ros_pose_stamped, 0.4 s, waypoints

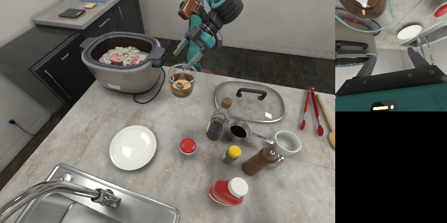R 570 39 240, 54 -54 -65, 70 71 0, 89. Camera 1069 170 611, -53 -23 -82, -32 94 -6
pose: {position: {x: 0.5697, y: 0.0387, z: 0.2401}, orientation: {x: 0.346, y: 0.840, z: -0.161, w: 0.387}}
gripper: {position: 0.0885}

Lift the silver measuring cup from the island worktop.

pose: {position: {x: 0.5931, y: 0.1517, z: 0.2040}, orientation: {x: 0.377, y: 0.832, z: -0.168, w: 0.371}}
gripper: {position: 0.0996}
